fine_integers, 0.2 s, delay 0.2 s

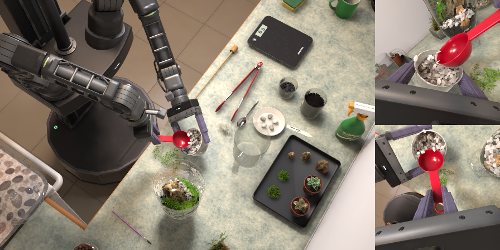R 550 -166 1069, 22 13 -97, 64 -77 4, 21. L 652 -89 996, 77 -55 -32, -61 -49 -63, 87. Camera 959 -575 2375, -24 35 -91, 83 56 -1
54981,-16618,106928,-28796,-10516,-3981,2098,65186,-8936,99592,-19543,15578,-17985,8665

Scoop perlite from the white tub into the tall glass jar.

55555,-16152,106393,-28942,-10577,-3469,0,65191,-8936,99596,-19545,15583,-17979,7800
